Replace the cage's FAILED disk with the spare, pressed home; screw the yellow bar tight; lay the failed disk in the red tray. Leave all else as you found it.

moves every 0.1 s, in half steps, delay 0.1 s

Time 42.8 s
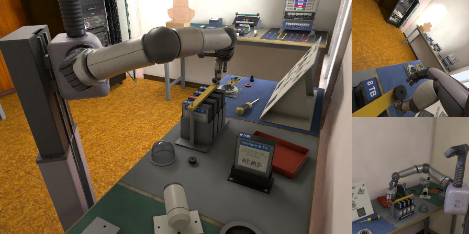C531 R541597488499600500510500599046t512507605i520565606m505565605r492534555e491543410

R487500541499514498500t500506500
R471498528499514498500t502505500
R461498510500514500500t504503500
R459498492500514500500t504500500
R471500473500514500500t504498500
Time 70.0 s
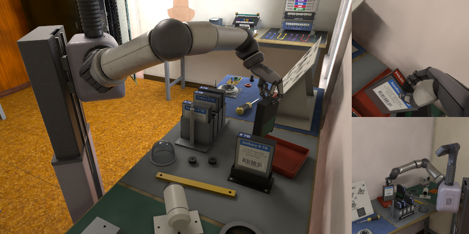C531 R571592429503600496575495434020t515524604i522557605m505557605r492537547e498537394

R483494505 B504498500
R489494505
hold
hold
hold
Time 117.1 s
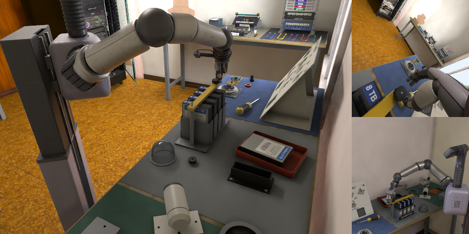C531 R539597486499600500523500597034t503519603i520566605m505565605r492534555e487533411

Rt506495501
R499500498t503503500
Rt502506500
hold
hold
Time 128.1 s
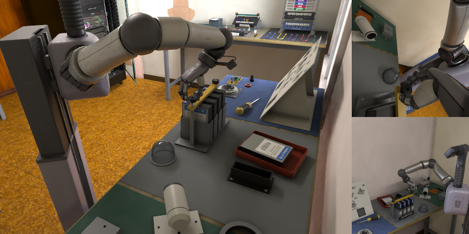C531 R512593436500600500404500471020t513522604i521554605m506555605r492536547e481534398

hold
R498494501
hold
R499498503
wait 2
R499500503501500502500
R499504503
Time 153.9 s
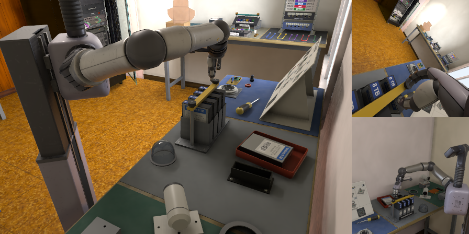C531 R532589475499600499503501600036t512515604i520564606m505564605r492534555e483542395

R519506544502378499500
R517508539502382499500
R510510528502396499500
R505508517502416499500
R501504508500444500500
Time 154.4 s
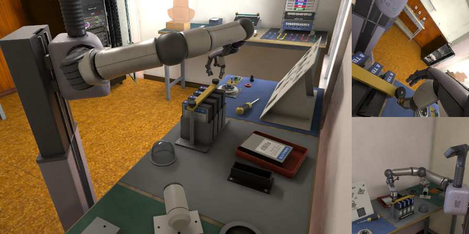C531 R536591483500600500427500568036t512515604i520564606m505564605r492534555e496549423

R499500503
hold
hold
hold
hold
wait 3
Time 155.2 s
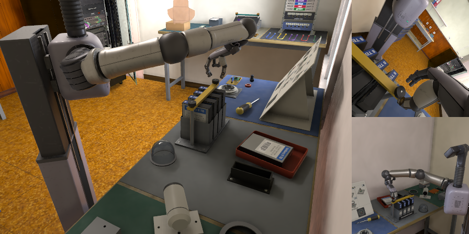C531 R537591483500600500416500554036t512515604i520564606m505564605r492534555e497551432

R496498500
hold
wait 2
R499502503
R499512503
R498524501
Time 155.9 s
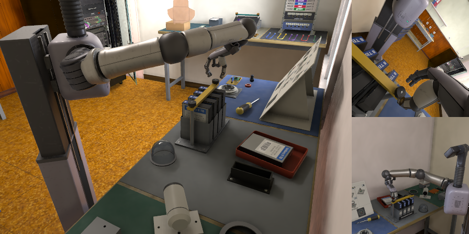C531 R536591483500600500416500554036t512515604i520564606m505564605r492534555e497551432

R498528501
R498528501
R498518501e503516497
hold
hold
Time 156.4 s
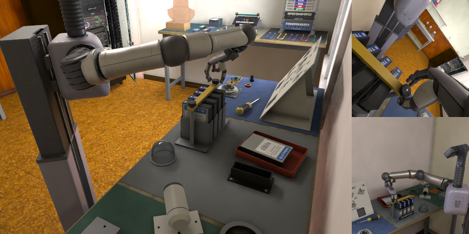C531 R537597483500600500416500554036t512515604i520564606m505564605r492534555e498553431

Rt500504500i500495500m500495500
Rt500505500i500494500
Rt500505500i500494500m500494500
Rt500504500i500494500m500494500
Rt500504500i500494500m500494500
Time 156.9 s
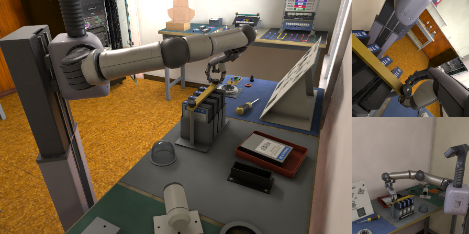C531 R537597483500600500416500554027t513519604i520558606m505559606r492534555e498554431

Rt500504500i500494500m500494500
Rt500502499i500498499m500498499
Rt501507498i499496498m500497498r500500498
Rt501509498
Rt501510498i499495499m500496498r500500497
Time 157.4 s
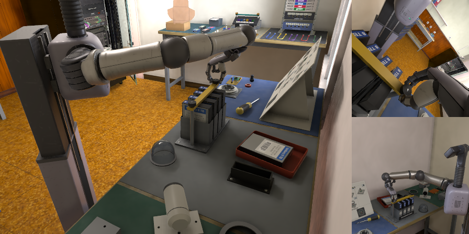C531 R537597483500600500416500554022t513521604i520555605m505555605r492534554e498554431

R496498502500504500500
R496498502500530500500t501508499r500500498
R496498502500562500500r500500498
R498498501500598500500
R498498501500622500500t503509498r500500498
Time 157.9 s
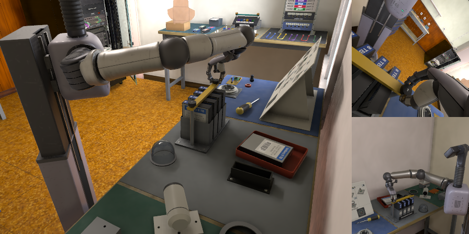C531 R536597483500600499429500571021t510521604i520554606m506556605r492534551e498553426

R499498503502636499500e457460381
R500498504502640499500t506508498m499494498r500501498
R502498506502638499500
R505498507502632499500t509508499i499500500r500501498e449408472
R509498505501626497500m499490497e446378521
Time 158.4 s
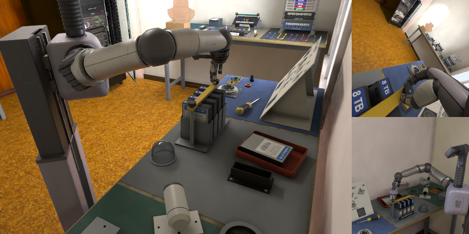C531 R535597483499600498518502598017t512524604i520549604m506558606r492535549e489543405

R511498504501618497500i500504501r500501499e439356576
R511500500501616497500t500504499i500501500m499489497r500501499e425344633
R507498495499618498500i500498499m499493498e409356683
R509498490499624498500e403392708
R511496484497632497500t499505499e410438705
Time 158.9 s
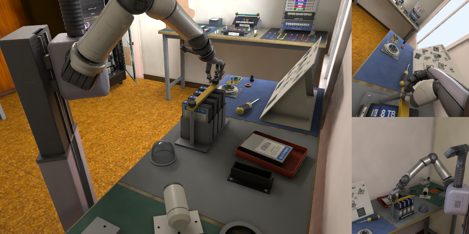C531 R535597486498600501586501550013t515528603i519550604m506556606r492536547e476515422

R511498480497640497500i500499500e430482676
R508498479495644498500m498493498e469514629
R503498481497644497500m498493498e509536586
R499500483496644500500e541552554
R496500480496644500500e557564541
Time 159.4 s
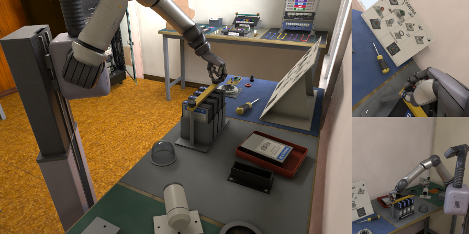C531 R538597486500600502589501454011t514529603i519549604m508557606r492536547e465510455

R489498485496630502500e563570529
R489500490494612502500t498506498i500501500e555568526
R484500489495576504500t500507498
Rt502507498i500503501
Rt501505499i500502501m499491497
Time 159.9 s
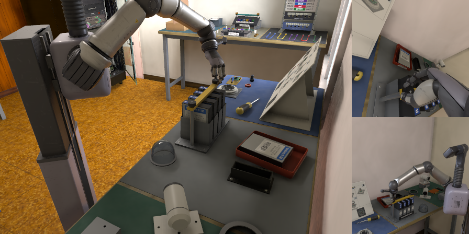C531 R539597484501600501529501404014t512526604i519546603m506558607r492536547e476523461

R482498493498506501500
hold
hold
hold
R486498497499520503500t500509498i499500500m498491497
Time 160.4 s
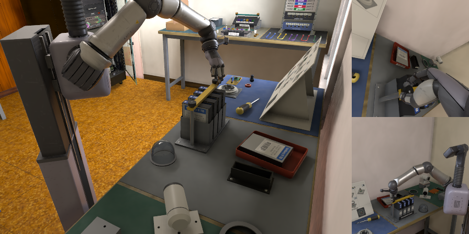C531 R538597484501600501525500403016t513525604i520548604m507558607r492536547e477524461

R486498497499542503500t501515495i499497499m498488495r500500501
R486498497499568503500t502519493i499495498m498486494
R486498497499582503500
R482498499500582504500t504520493i499496499m498484494r500500499
R480498500500570504500r500500499
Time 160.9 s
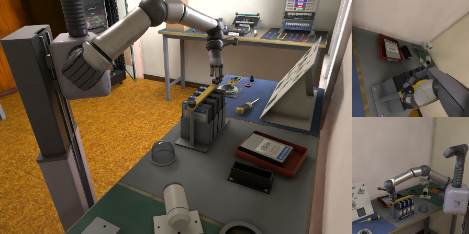C531 R539597483502600501487501401013t509526604i520544603m507558606r491536548e480530464

R478498501500546504500t506519493i499498499
R479498502499524503500t507520493
R480498504
hold
hold
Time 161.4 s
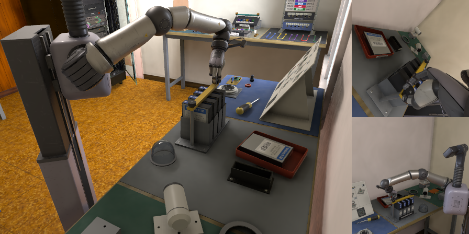C531 R539597483501600500462501407012t506525604i519541602m506558606r492536547e484537465

hold
R485498505t504511498m499492498
R488498503t501500500m500499500
R491498504t500498500i500502500m500501500
R494496502t501498500i500504501m500503500
R494484502t501497500i501505501m500504500
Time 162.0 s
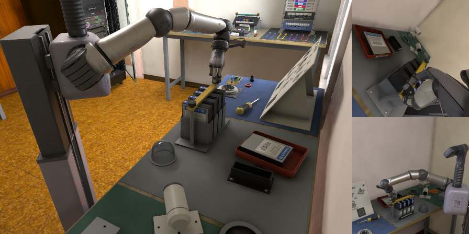C531 R539597483501600500462500408015t505523604i519541602m506559606r492536547e485539465

R494468502t503493500i502515502m499508499r500499502
R492446501t504490500i502522503m499510499r500498505
R487430499t505498500m499500499r500498505
R477420492t504493500i500515501m500504499r500499505e485454485
R466416487t503487501i499516501m500511500r500500504
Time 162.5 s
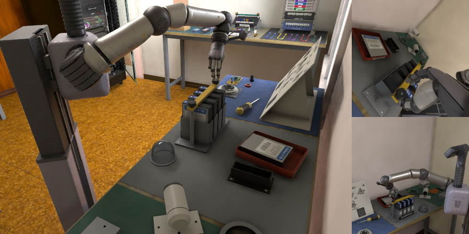C531 R538588483501600500462500408037t510515604i521563605m505567605r492534551e484538465

R454414481t502483500i499516500m500515500r500500503
R447418477t501487500
R450432480t501493500i500505500
R463450485i500502500m500501500r500500501
R479472492
